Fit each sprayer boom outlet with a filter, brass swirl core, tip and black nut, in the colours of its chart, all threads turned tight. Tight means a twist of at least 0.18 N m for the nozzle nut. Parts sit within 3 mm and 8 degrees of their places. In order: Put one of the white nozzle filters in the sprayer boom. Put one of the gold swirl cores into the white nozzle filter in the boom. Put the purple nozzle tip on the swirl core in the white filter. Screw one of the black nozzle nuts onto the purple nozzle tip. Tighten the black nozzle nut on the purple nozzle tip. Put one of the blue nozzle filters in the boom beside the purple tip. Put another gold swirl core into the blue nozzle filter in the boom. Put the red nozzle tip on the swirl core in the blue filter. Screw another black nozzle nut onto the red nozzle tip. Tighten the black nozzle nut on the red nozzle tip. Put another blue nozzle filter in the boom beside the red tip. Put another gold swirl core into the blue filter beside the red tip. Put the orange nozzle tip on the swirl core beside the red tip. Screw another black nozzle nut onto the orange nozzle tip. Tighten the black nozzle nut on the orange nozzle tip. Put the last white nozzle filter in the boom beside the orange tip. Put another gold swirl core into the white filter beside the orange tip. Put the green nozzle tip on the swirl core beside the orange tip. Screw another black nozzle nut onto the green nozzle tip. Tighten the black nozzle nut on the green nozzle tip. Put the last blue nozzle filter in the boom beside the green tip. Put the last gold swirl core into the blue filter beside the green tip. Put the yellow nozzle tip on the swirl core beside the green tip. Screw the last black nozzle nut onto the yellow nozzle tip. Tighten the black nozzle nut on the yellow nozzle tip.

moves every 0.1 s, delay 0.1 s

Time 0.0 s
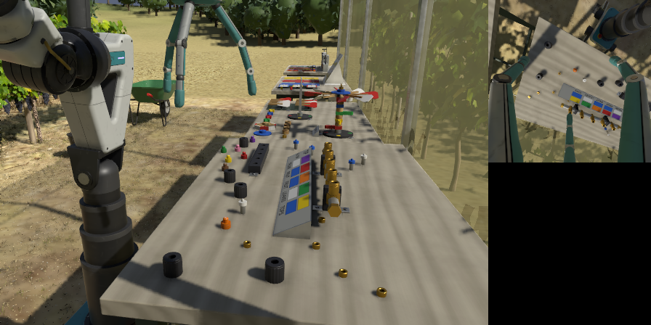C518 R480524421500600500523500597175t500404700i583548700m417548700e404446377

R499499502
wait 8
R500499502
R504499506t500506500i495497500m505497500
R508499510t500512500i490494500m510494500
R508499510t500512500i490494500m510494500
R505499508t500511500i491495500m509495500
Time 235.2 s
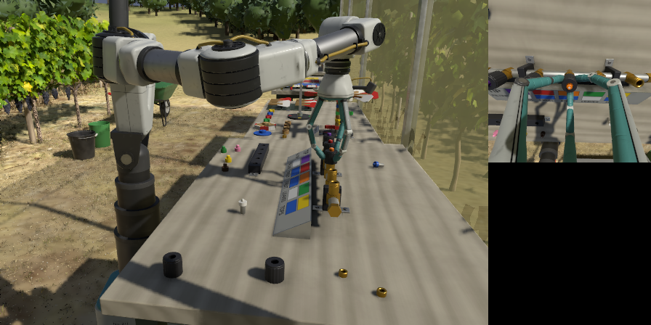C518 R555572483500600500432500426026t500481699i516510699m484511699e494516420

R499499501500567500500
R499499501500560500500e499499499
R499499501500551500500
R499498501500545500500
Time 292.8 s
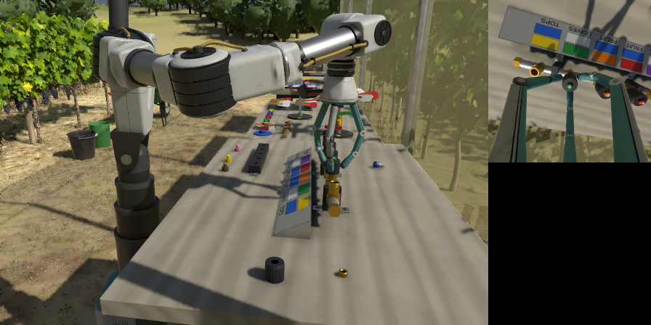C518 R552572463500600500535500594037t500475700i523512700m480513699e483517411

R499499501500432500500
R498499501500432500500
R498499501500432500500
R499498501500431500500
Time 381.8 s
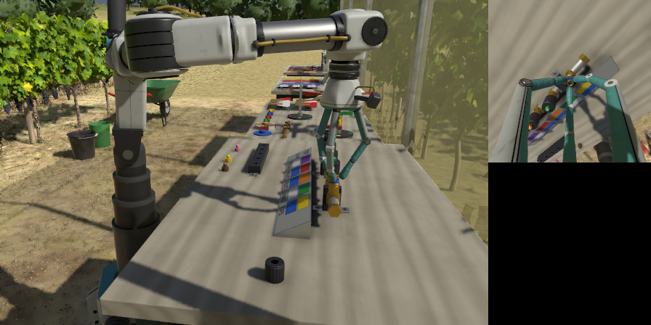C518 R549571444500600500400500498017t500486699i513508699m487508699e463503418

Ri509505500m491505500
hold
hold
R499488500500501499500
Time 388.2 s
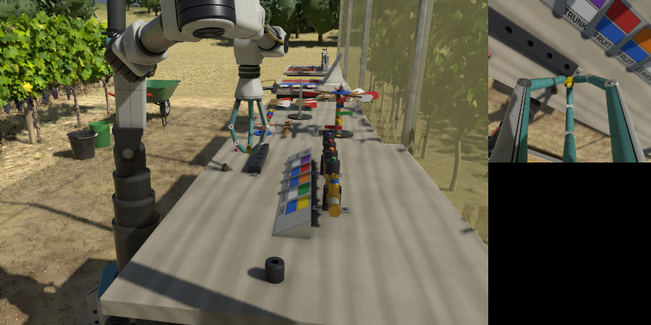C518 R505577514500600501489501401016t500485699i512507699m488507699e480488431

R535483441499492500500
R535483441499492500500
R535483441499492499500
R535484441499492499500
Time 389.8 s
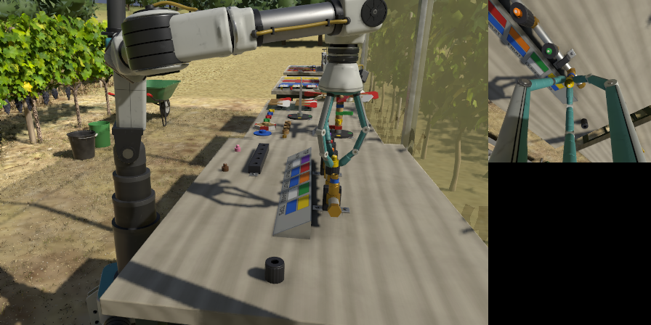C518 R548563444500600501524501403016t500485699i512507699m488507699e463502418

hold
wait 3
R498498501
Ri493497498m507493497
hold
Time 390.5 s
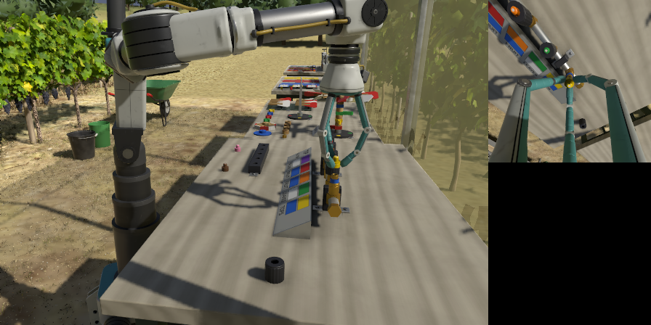C518 R548564443500600500524500403016t500485699i512507699m488507699e463502418

hold
R499500501
R499502501i494495498m509495497
R500504501
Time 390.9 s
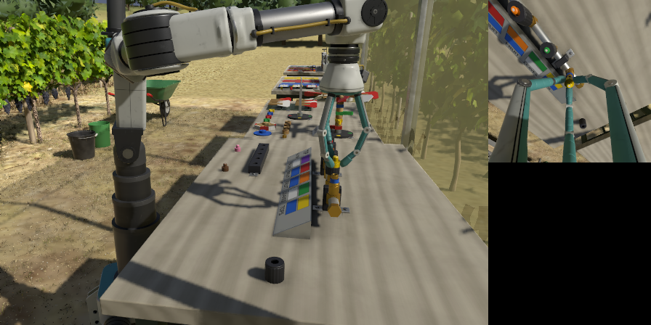C518 R548564443500600500524500403016t500485699i512508699m487506699e463502418

R499505501
R499506501
R499506501
R499506501
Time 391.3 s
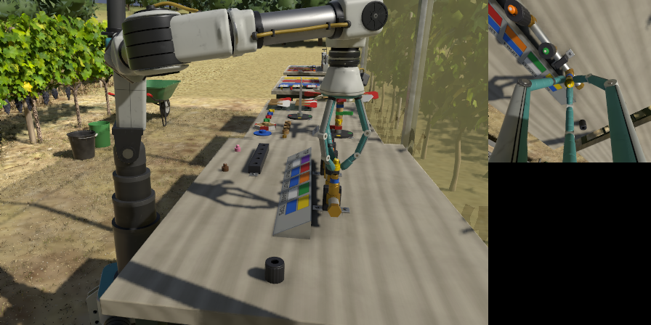C518 R549565444500600500524500403016t500485699i512507699m488507699e463502418

R499506501
R498506501
R498506501
R498506501
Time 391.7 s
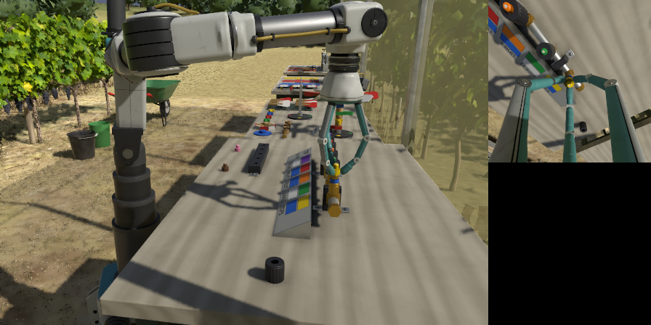C518 R549568444500600500524500403016t500485699i512507699m488507699e463503418

R499505501
R499503501
hold
hold
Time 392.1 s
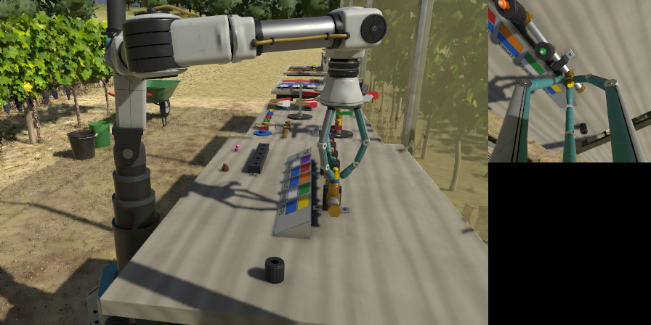C518 R549570444500600500524500403016t500485699i512507699m488507699e463503418

Ri494497498m507494497
R498499501500499500500t500502499i497498499m503498499
Rt500499500i501500500m499500500
Rt500499500m499501500
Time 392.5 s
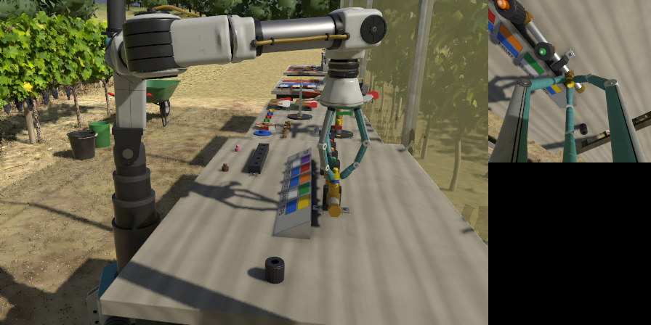C518 R549570444500600500525500403017t500484699i512507699m487507699e463503418

Rt500499500i502501500m498501500
Rt500498500i502501500m498501500
R499498501t500496500i503502500m497502500
Rt500490500i509505500m491505500
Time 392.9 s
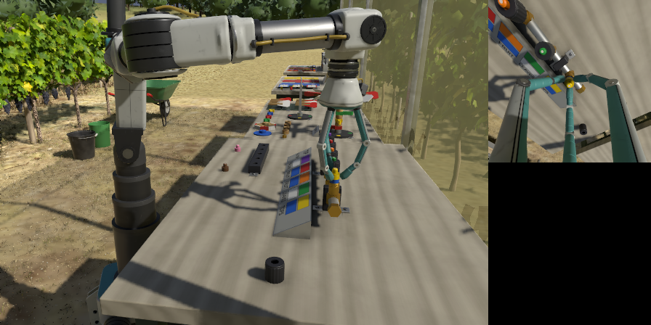C518 R549570444500600500525500403020t500483699i514508699m486508699e463503418

Rt500486500i513508500m488507500
Rt500490500
Rm494503500
R498497501
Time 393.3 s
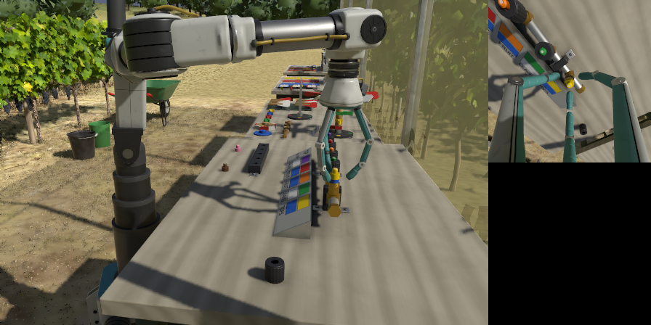C518 R549570444500600500525500403048t500469699i526515699m474515699e463503418

R499490501
R499480500499501500500
R497469497
R492462492500500500500
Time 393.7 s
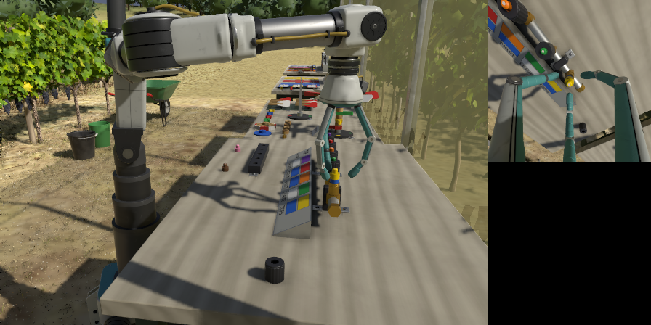C518 R549569444500600500525500403051t500468699i528516699m472516699e463503418

R483472478500499500500
R474488464500498500500
R468506453
R465515449500498501500
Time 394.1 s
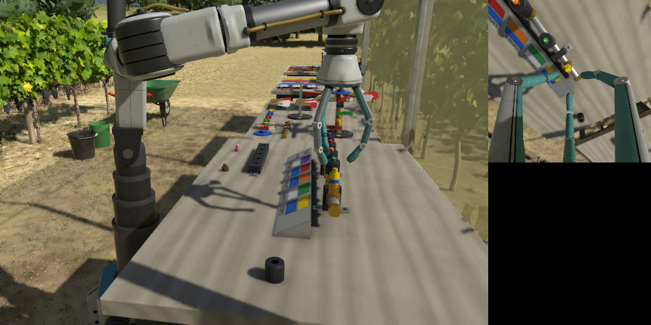C518 R545559438500600500526500403051t500468699i528516699m472516699e459505416

R465520449500498501500e470545492
R465522450499498501500e470544495
R464524450499498500500e470541497
R464525450499498500500e471537499
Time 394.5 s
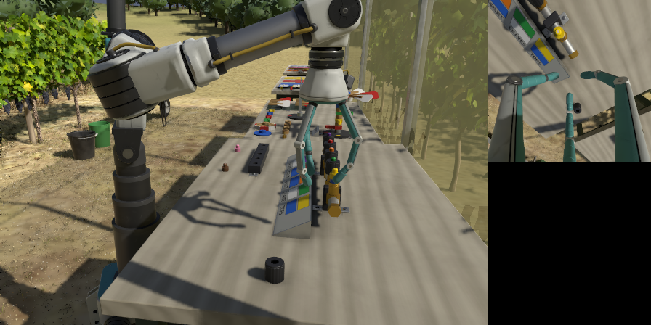C518 R535564423500600501528501404052t500468699i528516699m472516699e449520413

R465526450499498500500e470527499
R466526451499498501500e468514498
R466526452499498501500e470508498
R467525453499498500500
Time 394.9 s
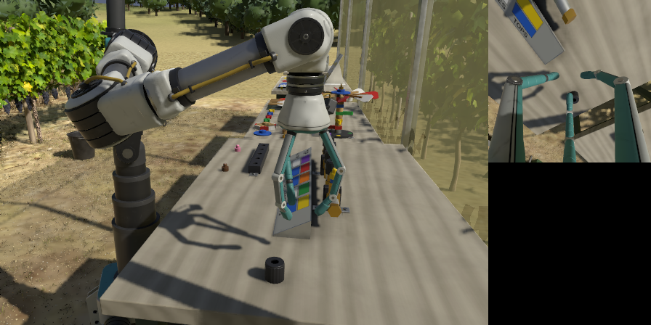C518 R523574404500600501530500405052t500468699i528516699m472516699e438531413

R472522460499498500500
R477519468499498500500
R485512481
R492505491
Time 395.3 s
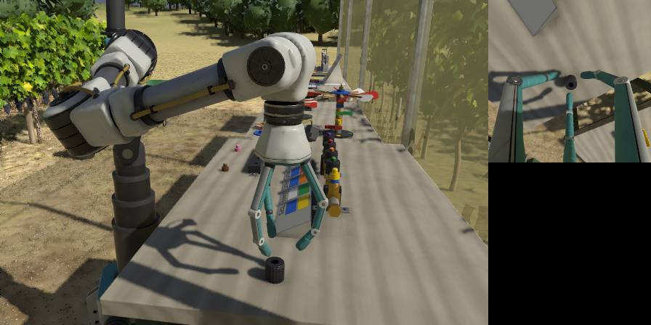C518 R514582390500600500532500405052t500468699i528516699m472516699e430534413

hold
hold
hold
R499513501t500501500i499499500m502499500
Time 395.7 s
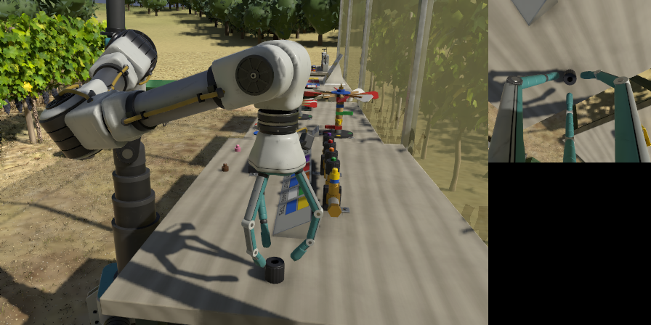C518 R512584387500600500533500406052t500468699i528516699m472516699e429535413

R500524500t500504500i496498500m504498500
R499524500m504498500
Rt500504500i496498500m504498500
R499504501500499499500t500504500i496498500m504498500
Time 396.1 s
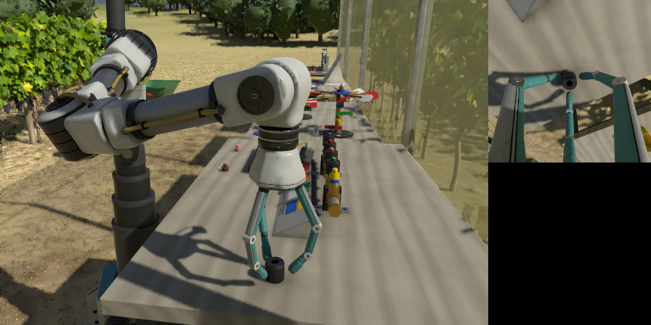C518 R512590387499600500533500406045t500471699i525515699m475514699e428536413

Ri496498500m504498500
Rt500504500i496498500m504498500
Rt500504500i497498500m504498500
Ri497498500m504498500
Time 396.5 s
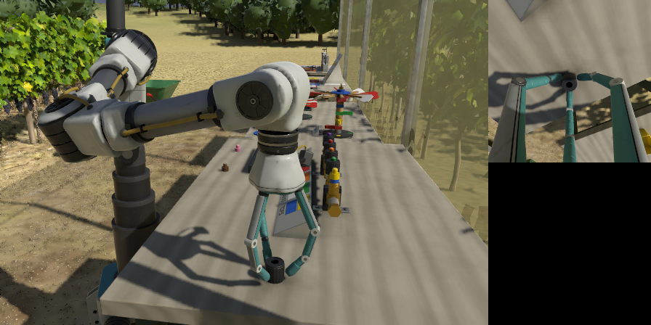C518 R512591387500600500534500406034t500477699i520512699m480511699e428536413

Rt500504500i497498500m504498500
Ri496498500m504498500
Ri496497499m504497499
R499494501t500509497i487492495m513492495
R499485501t500517494i478487491m522487490
